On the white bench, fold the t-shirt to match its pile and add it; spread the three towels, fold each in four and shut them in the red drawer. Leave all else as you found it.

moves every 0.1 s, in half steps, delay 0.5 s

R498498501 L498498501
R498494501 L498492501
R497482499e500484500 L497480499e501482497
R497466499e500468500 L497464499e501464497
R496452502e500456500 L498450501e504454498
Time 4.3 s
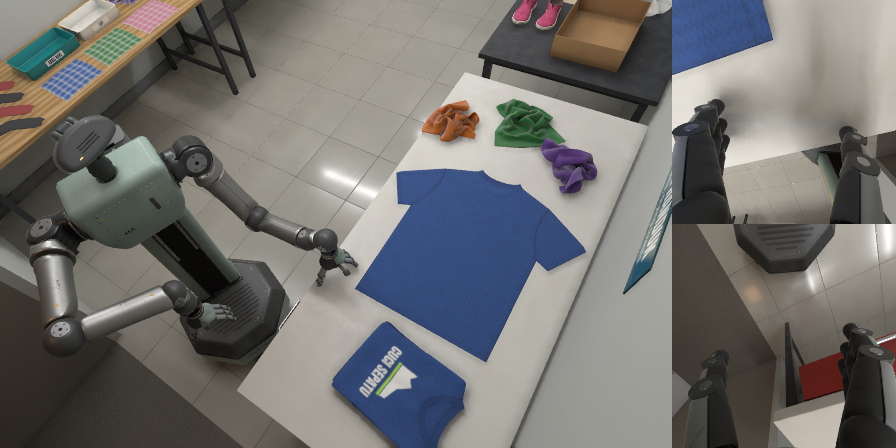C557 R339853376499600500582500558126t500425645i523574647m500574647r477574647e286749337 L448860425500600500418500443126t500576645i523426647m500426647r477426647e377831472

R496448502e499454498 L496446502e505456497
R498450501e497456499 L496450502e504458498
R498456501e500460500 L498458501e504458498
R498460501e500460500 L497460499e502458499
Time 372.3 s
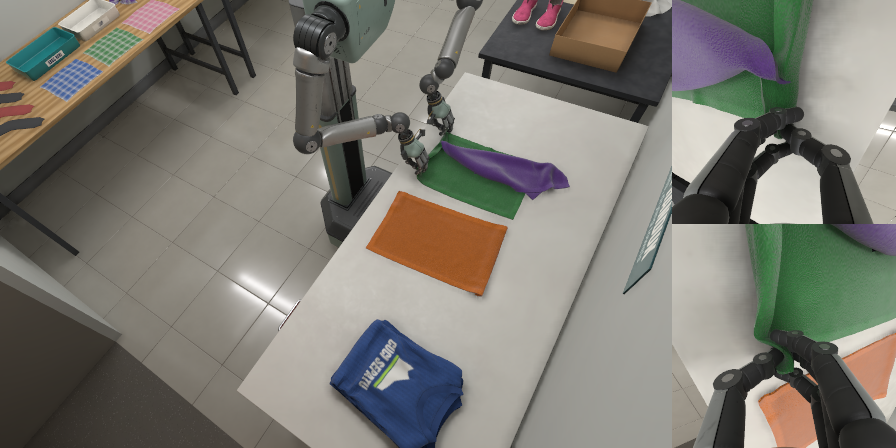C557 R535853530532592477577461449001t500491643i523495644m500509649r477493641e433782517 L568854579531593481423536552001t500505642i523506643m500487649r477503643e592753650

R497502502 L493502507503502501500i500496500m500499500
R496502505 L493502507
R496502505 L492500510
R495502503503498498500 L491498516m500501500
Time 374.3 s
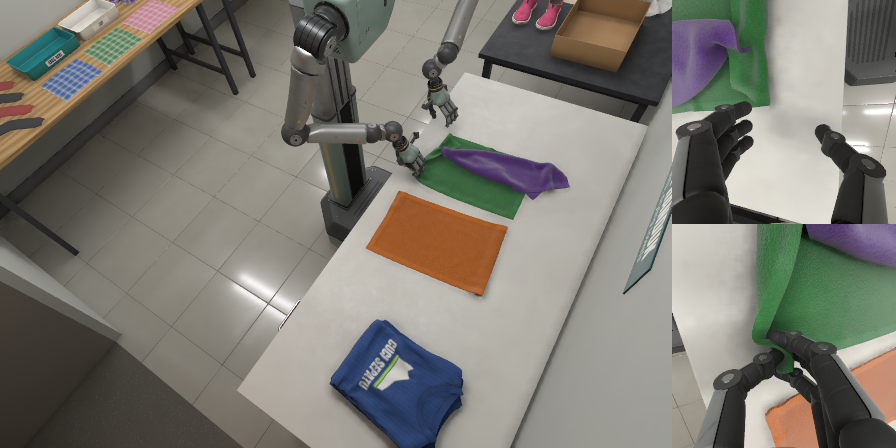C557 R532856531541591492576461449001t500491643i523494644m500509649r477493641e421781528 L567841587518596480443527578073t500546645i523455647m500455647r477456647e598741658

R497500499502498499500 L512496482507536500500
R497498499 L507500478509534499500
R498498501502500499500 L505502475509536499500
L502500472509536499500e508490448
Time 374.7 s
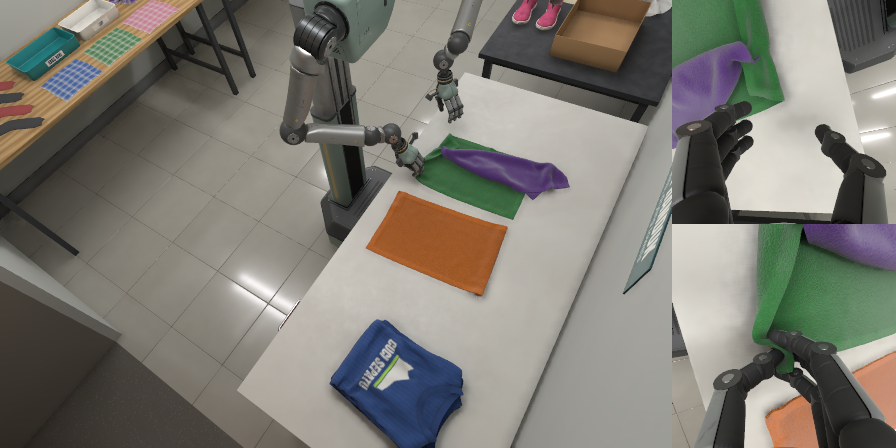C557 R532856531543590495576461448001t500491643i523494644m500509649r477493641e420781529 L572834584511597480462522590073t500546645i523455647m500455647r477456647e602733657

L501500470509534499500
R498498501502498499500 L499502467508532497500
L495504465506532498500
L495504465507532500500
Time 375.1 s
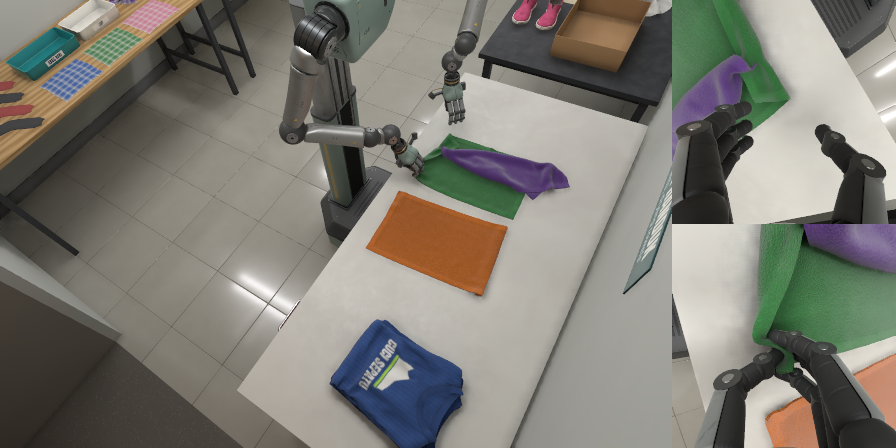C557 R532856531543590497577461449001t500491643i523494644m500509649r477493641e420781529 L574834580505599484488516598073t500546645i523455647m500455647r477456647e603732649

L495504465507530500500
L492506464506528498500
R497500499502500499500 L491506465506528498500
L491506465507528500500
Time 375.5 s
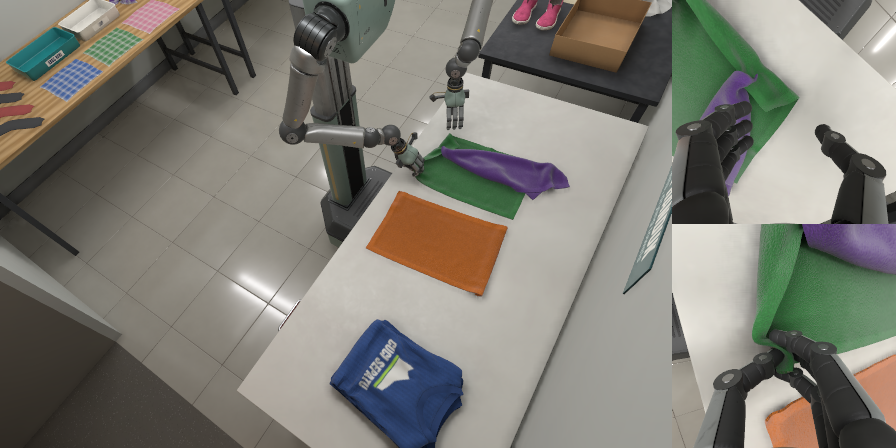C557 R532856531544590498577461449000t500491643i523494644m500509649r477493641e420781529 L574835573503599489514510599073t500546645i523455647m500455647r477456647e604731638

L492508464507526500500
L492510467506524498500e486494444
L492510471504522499500e485496450
L495504482502514499500
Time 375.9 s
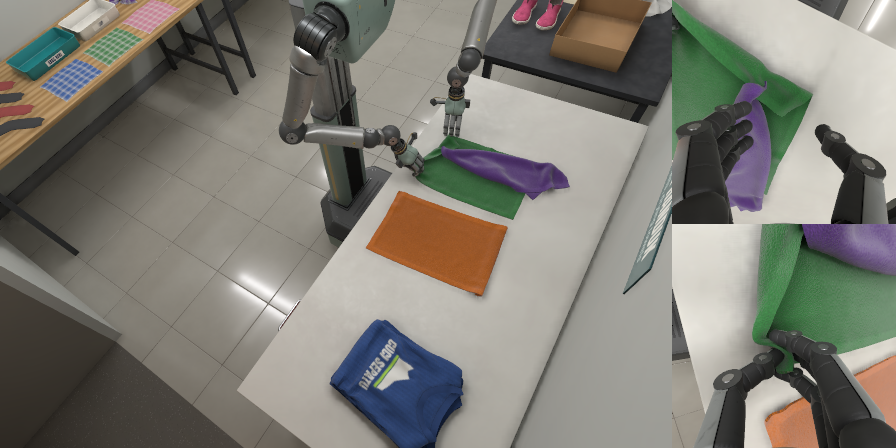C557 R532856531544590498576461449000t500491643i523494644m500509649r477493641e419781529 L573836564502600495538504592073t500546645i523455647m500455647r477456647e602731626

hold
R499498503
hold
hold
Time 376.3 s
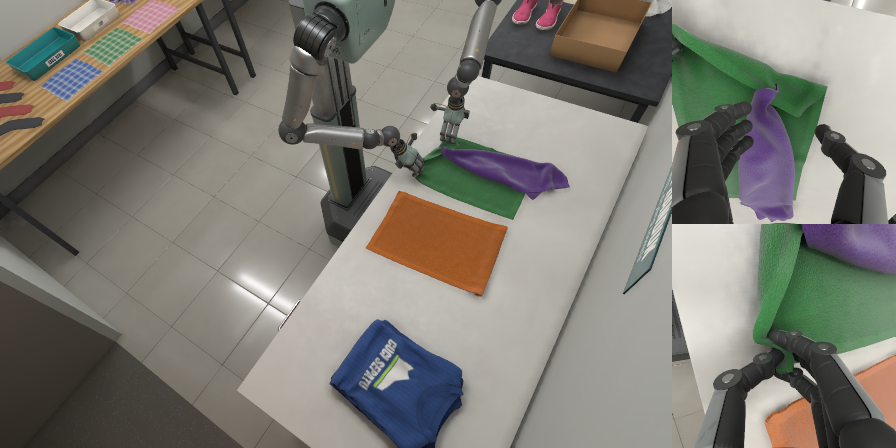C557 R532856531544590499576461448000t500491643i523494644m500509649r477493641e419781529 L571838556501600499555500584073t500546645i523455647m500455647r477456647e599730614

hold
L504506492t500504500i500497500m500497500r500496500
L509514484t500507500i500493500m500493500r500493500
L511520478501500502500
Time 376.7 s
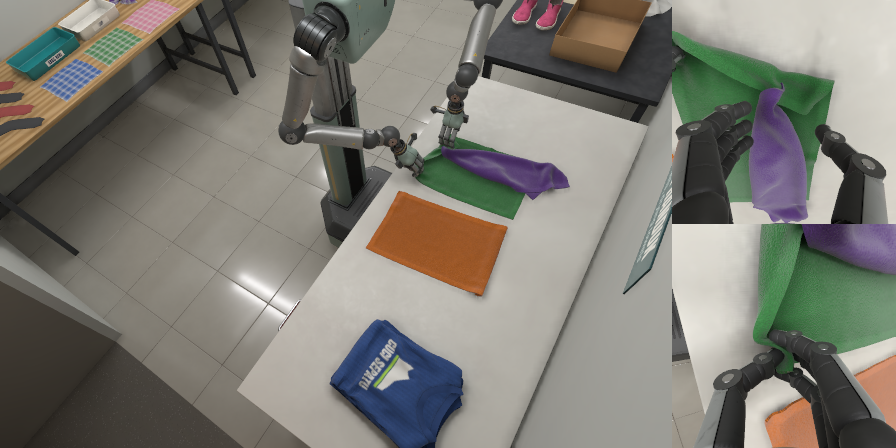C557 R532856531544590499576461448000t500491643i523494644m500509649r477493641e419781529 L571839556502600500557499582073t500546645i523455647m500455647r477456647e598731613

L513524476501498502500
L510530479
L507534485498498501500
L503536491
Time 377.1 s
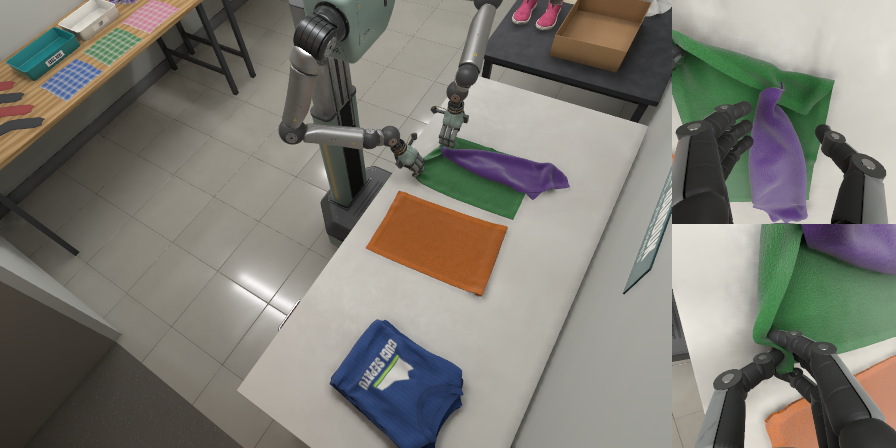C557 R532856531544590499576461448000t500491643i523494644m500509649r477493641e419781529 L572840554502600500557499582078t500549645i523453647m500453647r477453647e598731612

L504538495
L501538497
L499536498500500500500
L500532500
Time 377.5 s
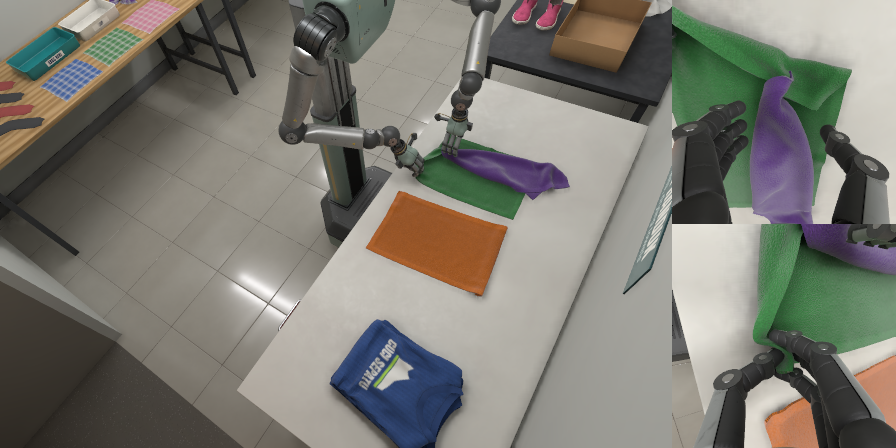C557 R532856531544590499576461448000t500491643i523494644m500509649r477493641e419781529 L574847549500600500556500583086t500553645i523449647m500449647r477449647e594735608

L500526500
L499514503
hold
hold
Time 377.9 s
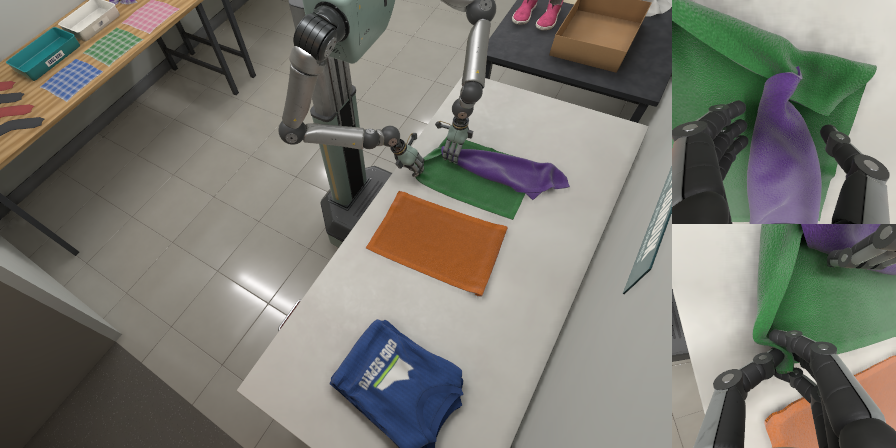C557 R532856531544590499576461448000t500491643i523494644m500509649r477493641e419781529 L575855548500600500555500583086t500553645i523449647m500449647r477449647e591740606

hold
L500496500t500495500i500501500m500501500r500501500
L500494500t500492500i500504500m500505500r500505500
L500492500t500493500
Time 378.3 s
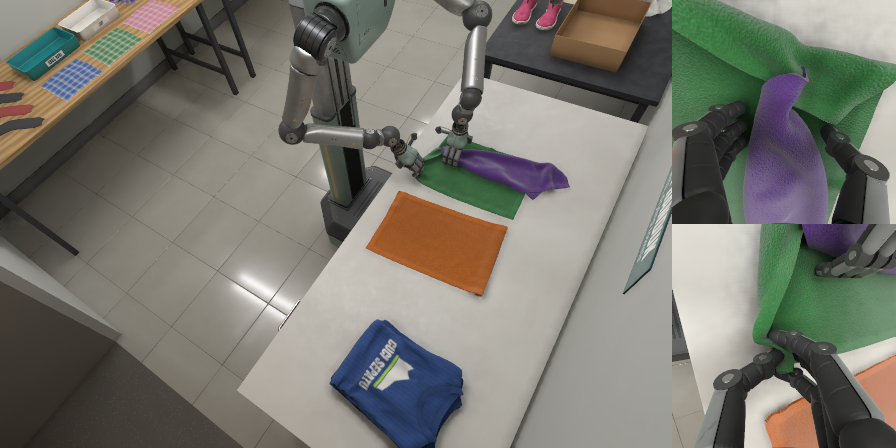C557 R532856531544590499576461448000t500491643i523494644m500509649r477493641e419781529 L575859548500600500556500583086t500553645i523449647m500449647r477449647e589742605

L501492502t500497500i500504500m500505500r500505500
L501494502i500505500m500505500r500505500
L501494502m500505500r500505500
Lt500499500i500505500m500505500r500505500
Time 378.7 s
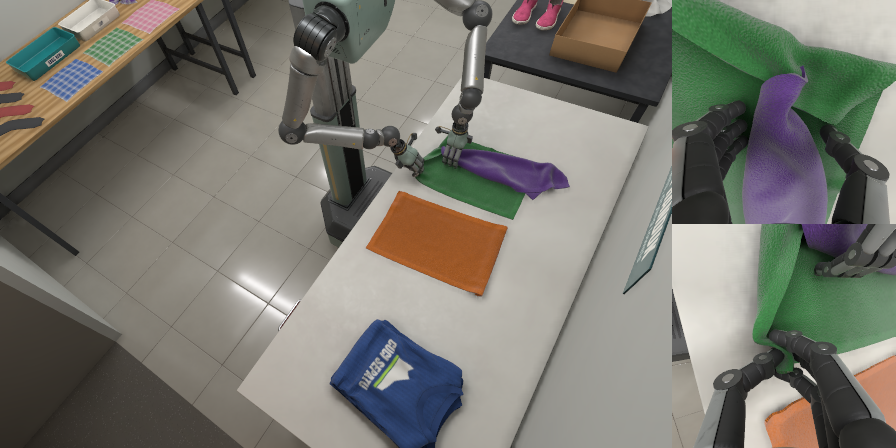C557 R532856531544590499576461448000t500491643i523494644m500509649r477493641e419781529 L575859548500600500555500583080t500548645i523451647m500451647r477451647e589742605

L498498501t500498500i500505500m500505500r500505500
Lt500497500i500505500m500505500r500505500
Lt500496500i500505500m500505500r500505500
L499498503499502498500t500495500i500505500m500505500r500505500
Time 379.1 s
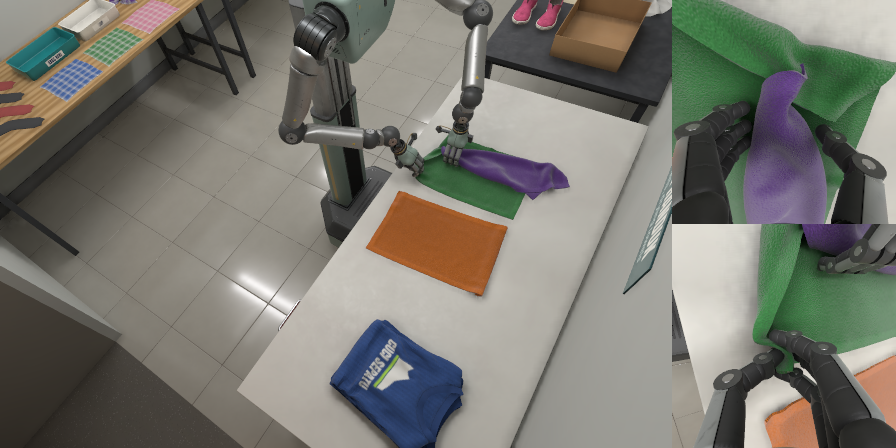C557 R532856531544590499576461448000t500491643i523494644m500509649r477493641e419781529 L575858548500600500555500583073t500547645i523455647m500456647r477456647e590741605

Lt500495500i500505500m500505500r500505500
Lt500495500i500505500m500505500r500505500
Lt500495500i500505500m500505500r500505500
Lt500495500i500505500m500505500r500505500
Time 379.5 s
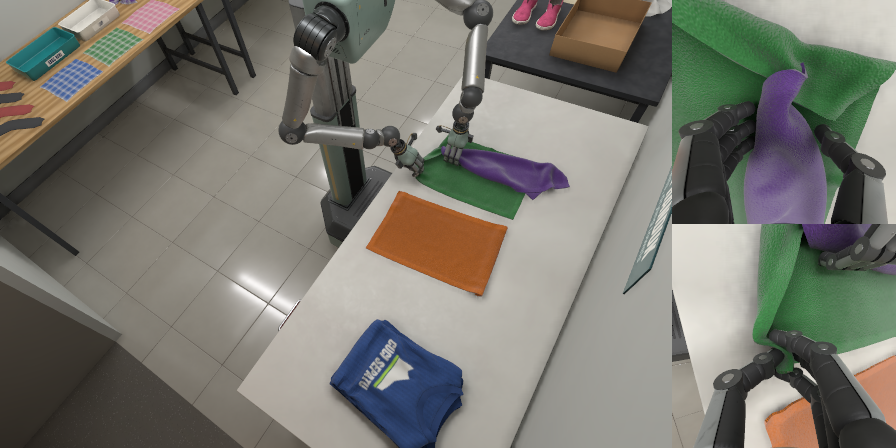C557 R532856531544590499576461448000t500491643i523494644m500509649r477493641e419781529 L575858547500600500555500583066t500545645i523460647m500461647r477461647e590741605

Lt500495500i500505500m500505500r500505500
Lt500495500i500505500m500505500r500505500
Lt500495500i500506500m500505500r500505500
Lt500495500i500506500m500505500r500506500
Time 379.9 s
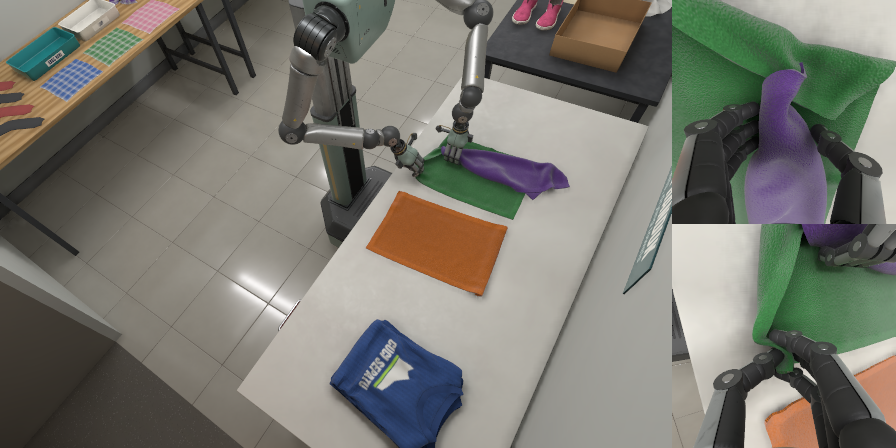C557 R532856531544590499576461448000t500491643i523494644m500509649r477493641e419781529 L575857548501600500556500583054t500539645i523466647m500467647r477467647e590741605

Lt500495500i500506500m500505500r500506500
Lt500495500i500506500m500505500r500506500
Lt500495500i500506500m500505500r500506500
Lt500495500i500506500m500505500r500506500
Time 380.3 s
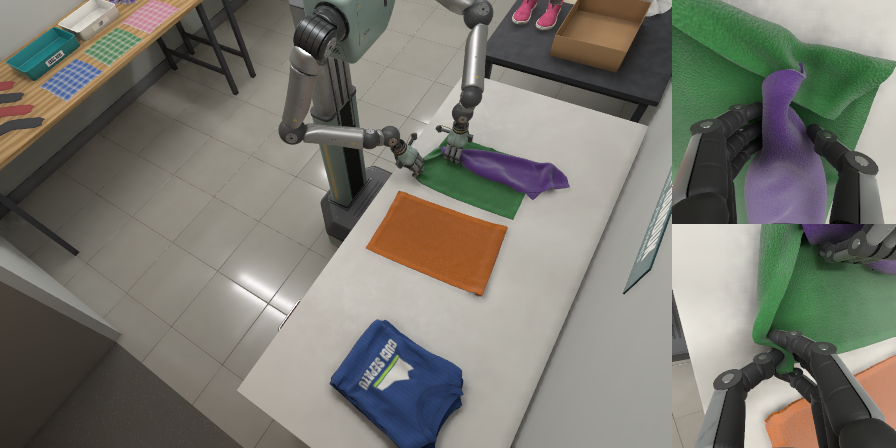C557 R532856531544590499576461448000t500491643i523494644m500509649r477493641e419781529 L575857548501600500556500583043t500534645i523472647m500473647r477473647e590741605

Lt500494500i500506500m500505500r500506500
Lt500494500i500506500m500505500r500506500
Lt500494500i500506500m500505500r500506500
Lt500494500i500506500m500505500r500506500
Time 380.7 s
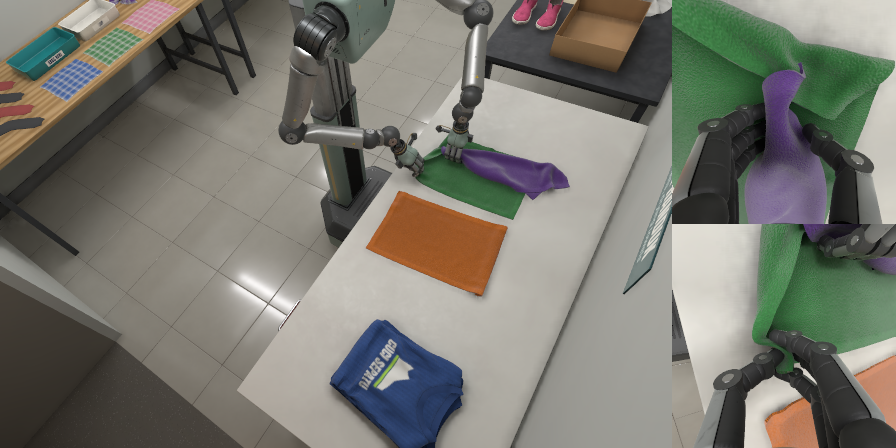C557 R532856531544590499576461448000t500491643i523494644m500509649r477493641e419781529 L575857548501600500556500583033t500529645i523479647m500478647r477479647e590741605

Lt500494500i500506500m500505500r500506500
Lt500494500i500506500m500505500r500506500
Lt500494500i500506500m500506500r500506500
Lt500494500i500507499m500506500r500507499
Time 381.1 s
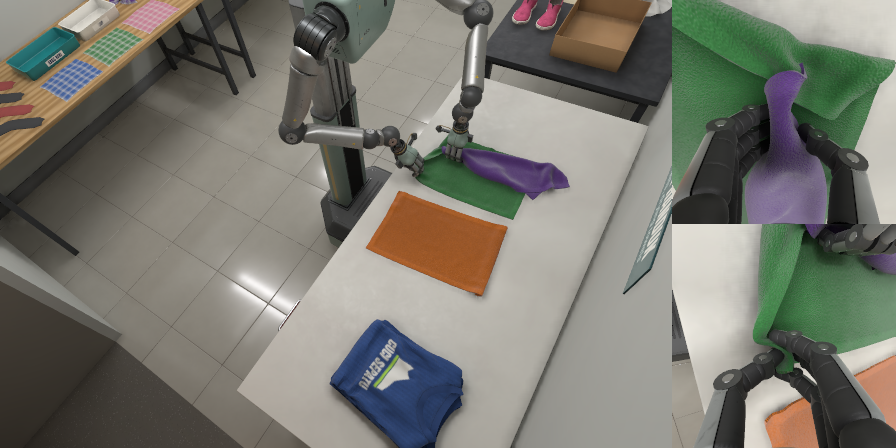C557 R532856531544590499576461448000t500491643i523494644m500509649r477493641e419781529 L575857547501600500556500583023t500524645i523484647m500483647r477485647e590741605

Lt500494500i500507499m500506500r500507499
Lt500494499i500507499m500506499r500507499
Lt500494499i500506499m500507499
Lt500495499m500507499
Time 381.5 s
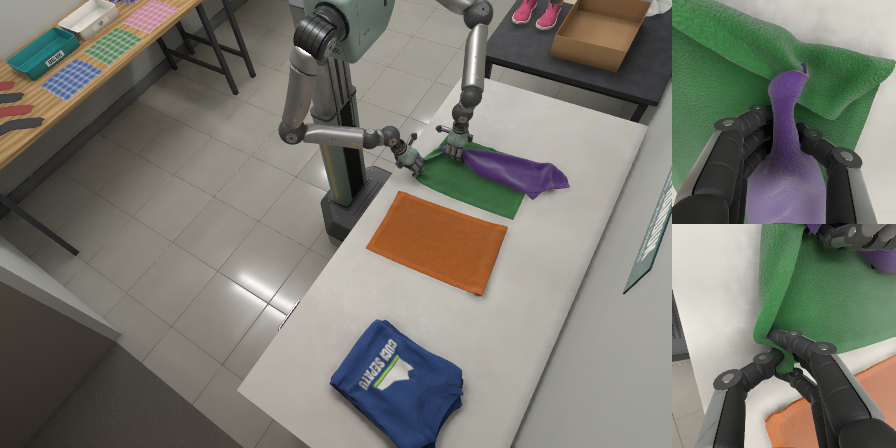C557 R532856531544590499576461448000t500491643i523494644m500509649r477493641e419781529 L575857547501600500556500583011t500518645i523490647m500489647r477491647e590741605

Lt500497499i500502499m500503499r500501500
Lt500487494i500506497m500508496r500506497
Lt500478490i500511495m500512494r500510495
Lt500473485i500514493m500516492r500513493
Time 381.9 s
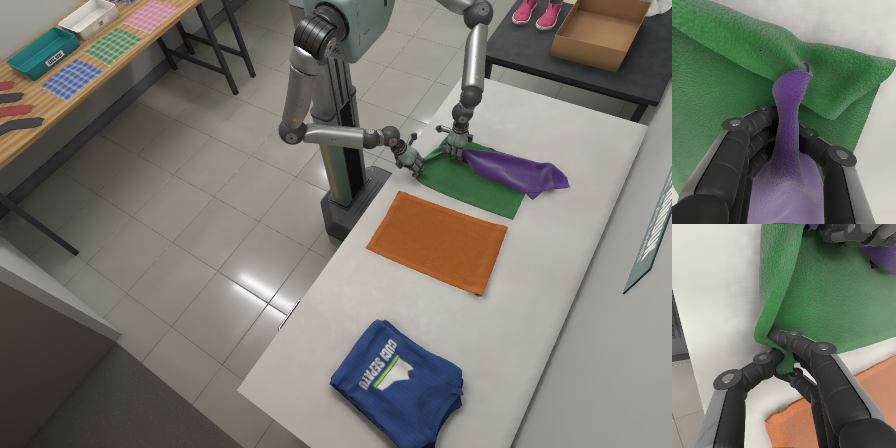C557 R532856531544590499576461448000t500491643i523494644m500509649r477493641e419781529 L575857547501600500556500583004t500515646i523497647m500493648r477498647e590741605

Lt500474486
Lr500508496
hold
hold
hold
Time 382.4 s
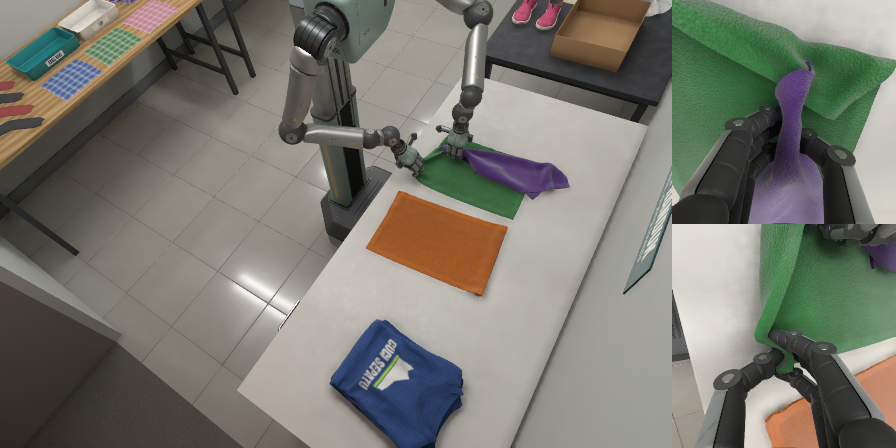C557 R532856531544590499576461448000t500491643i523494644m500509649r477493641e419781529 L575857547501600500556500583003t500512645i523500646m500492648r477503644e590741605

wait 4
L499488506
L497476509
L497466514499500503500e518476512
L498462518
L499460523500498500500
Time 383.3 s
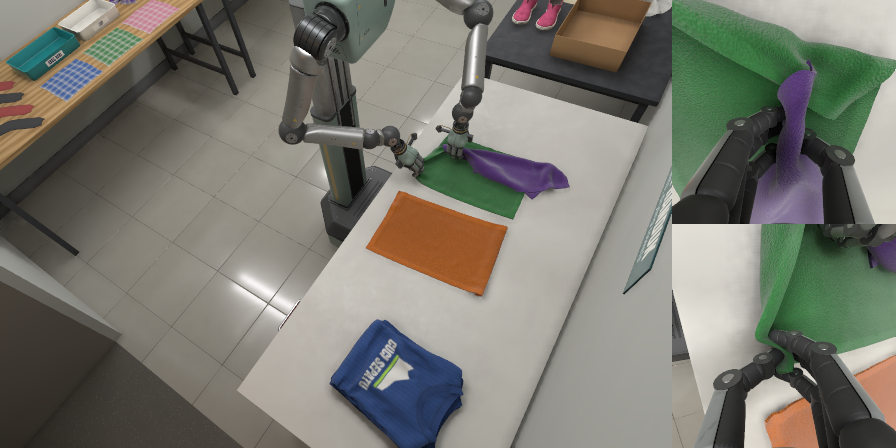C557 R532856531544590499576461448000t500491643i523494644m500509649r477493641e419781529 L575857548500600500556500583003t500512645i523501645m500492648r477506643e590741605

L499460527502498499500
L502462530505500497500
L502464535508500494500
L502466538511500495500
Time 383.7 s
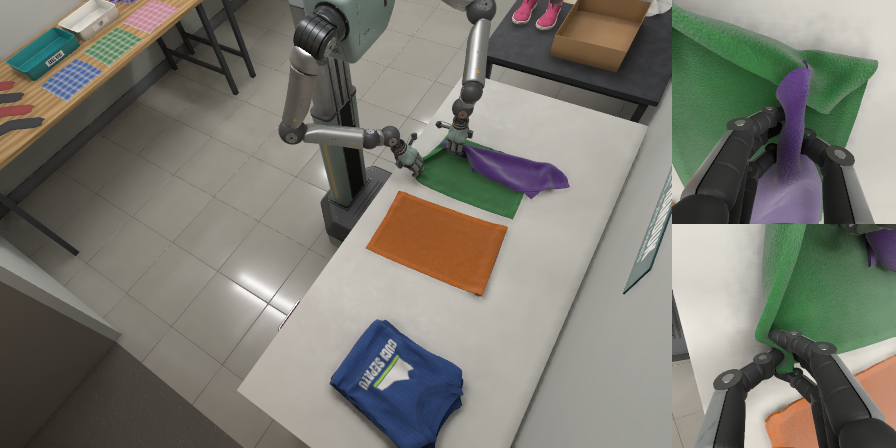C557 R532856531544590499576461448000t500491643i523494644m500509649r477493641e419780529 L575850550499600499556501583003t500512645i523501645m500491648r477506643e594737608

L504470541511500495500
R497500499500498500500 L505474543508502494500
L505478543508502494500
L506484540508500494500
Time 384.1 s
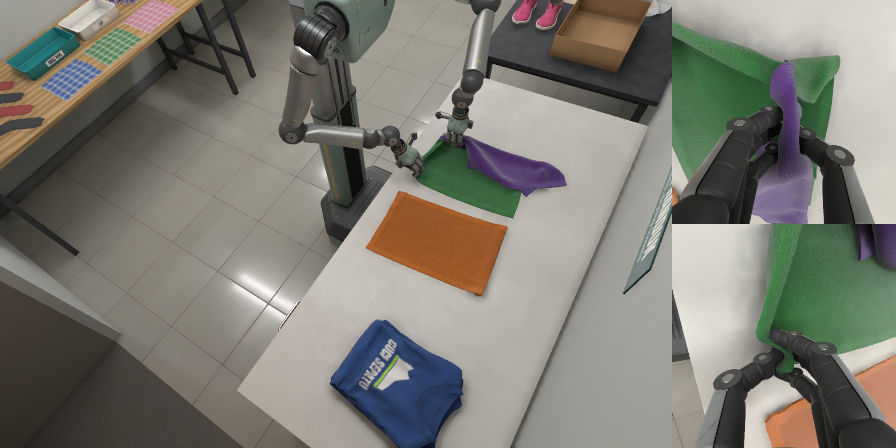C557 R532856531545590499576461448001t500491643i523494644m500509649r477493641e420780529 L575843556502600502555497583003t500512645i523500646m500492648r477507643e597733612

L508488533507500495500t500477487
L506492523506502498500
hold
hold
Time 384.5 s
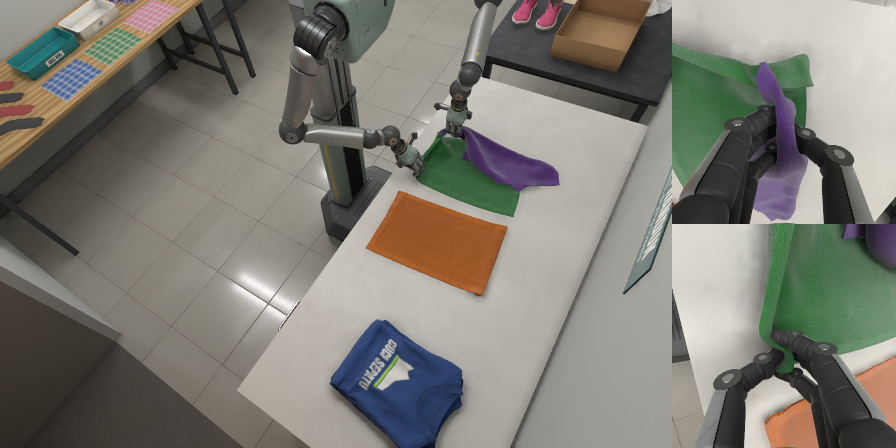C557 R533855532545589499576461449001t500491643i523495644m500509649r477493641e420781530 L575838564505600508555491583002t500511645i523495648m500491648r477507643e599730615

hold
hold
hold
hold
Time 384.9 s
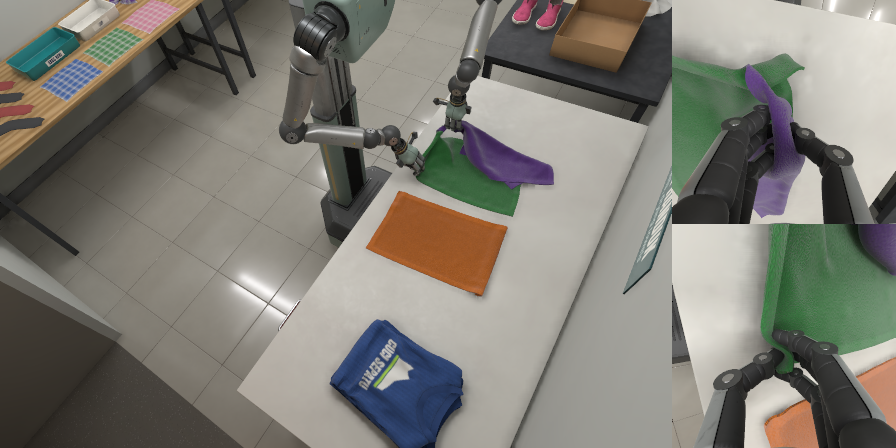C557 R533855532545589500576461448001t500491643i523496645m500509649r477493641e420781530 L576837568507599511555488583002t500510645i523491649m500490648r477507643e600729616

hold
Li500494499
hold
Li500494499
Li500494498
Li500494498
Li500494498
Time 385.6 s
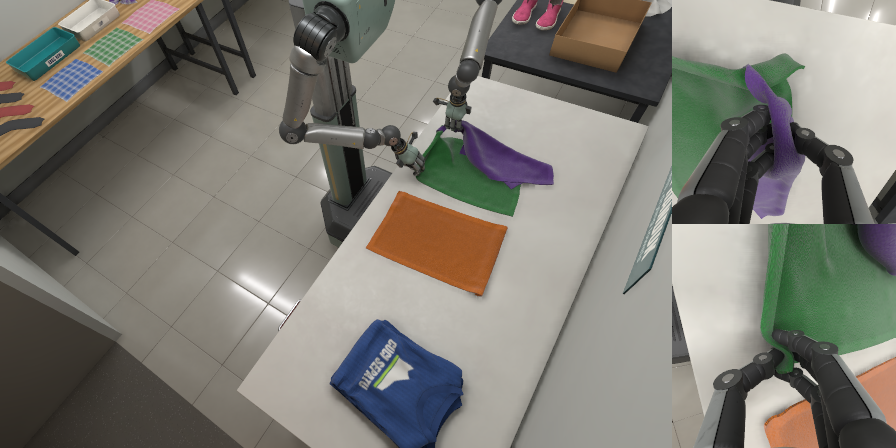C557 R533855532545589500576461448001t500491643i523496645m500509649r477493641e420781530 L576837568507599511554487583002t500510645i523489650m500490648r477507643e600729616

Li500494498
Li500492499
Li500491499
Li500490499
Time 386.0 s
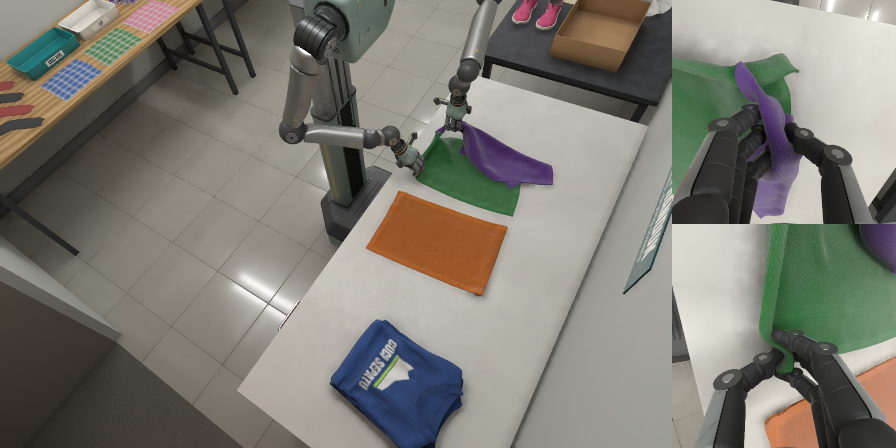C557 R533856531545589499577461449001t500491643i523496644m500509649r477493641e420780530 L576837568507599511555487583002t500508644i523477649m500488648r477507643e600729616

Li500491499
hold
hold
hold
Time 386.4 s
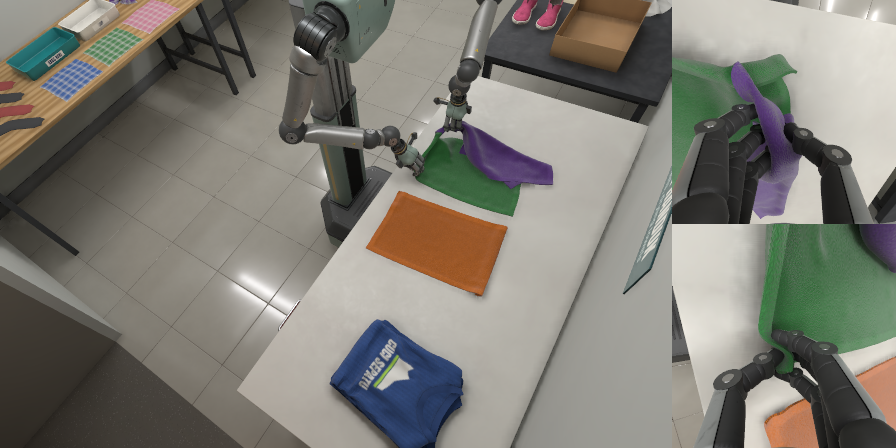C557 R533856531545589499577461449001t500491643i523495644m500509649r477493641e420780529 L576836568507599511555487583002t500508644i523468647m500488648r477507643e600729616

hold
Lt500484490m500510496
Lt500477484m500514494
Lm500514494
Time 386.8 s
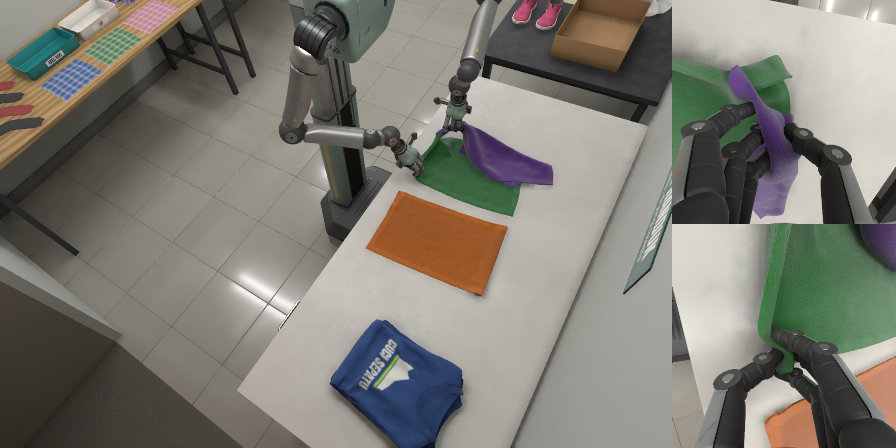C557 R532856531545589499577461449001t500491643i523495644m500509649r477493641e420780529 L576836568507599511555487582002t500508644i523460646m500488648r477507643e600729616

Lt500477484m500514495
Lt500478483m500514495
Lt500478483m500514495
Lt500479482m500514495
Lt500479482m500514495
Lt500480482m500514496
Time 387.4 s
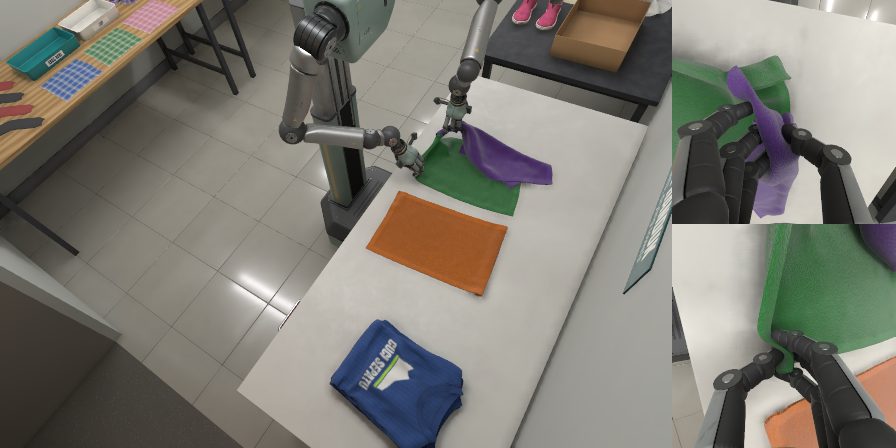C557 R532856531545589499577461449001t500491643i523495644m500509649r477493641e420780529 L576836568507599511555487582001t500503641i523458646m500485649r477507643e600729616

Lt500480481m500514495
Lt500481481m500514495
Lt500482481m500514496
L499498503t500483482m500514496
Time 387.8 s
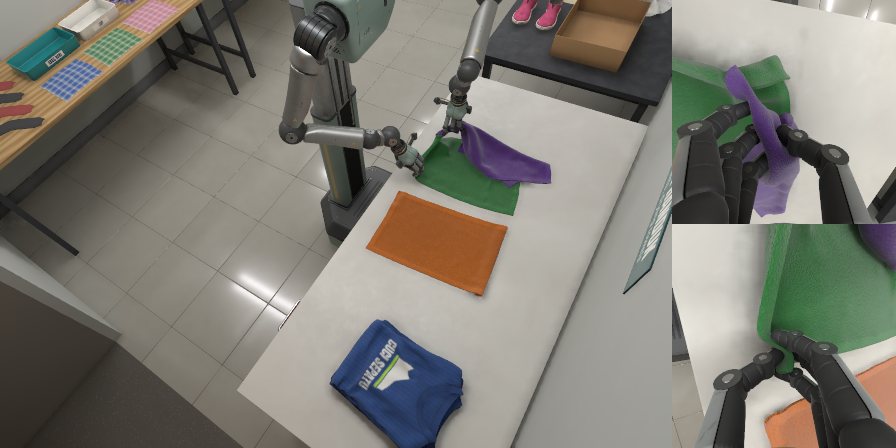C557 R532856531545590499577461449001t500491643i523495644m500509649r477493641e420780529 L576837568507599511555487582000t500498638i523458646m500482649r477507643e600729616

Lt500484483m500514496
L501498504
L505496507t500485479m500514496
L508494509t500487487m500514496
